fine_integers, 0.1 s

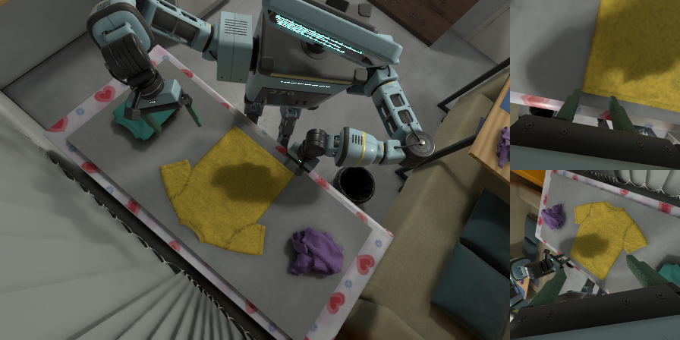R 364 -388 408, 25 40 -88, 5 -92 -40, 110. L 358 18 87, 11 -9 -99, -62 -78 0, 50. Base. Camera 684 -285 1086, -29 14 -95, -1 99 16
36392,-38780,40844,-27031,25,-3656,11000,35833,1790,8741,29159,-10137,2098,5028,0,0,0

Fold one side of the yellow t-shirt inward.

37416,-40819,39099,-25833,-365,-4436,11000,35830,1784,8721,29165,-10140,2090,5028,-6,-3,1
